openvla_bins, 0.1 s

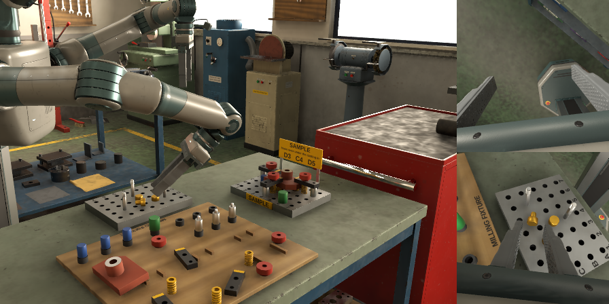R -189 95 1227, -71 70 9, -19 -31 93, 36. L -156 -260 1676, -1 95 31, -4 31 -95, 128. Base. Camera 540, 1 -95 -31

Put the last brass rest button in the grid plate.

128 128 128 128 128 128 71 128 128 128 128 128 128 255 128 128 128
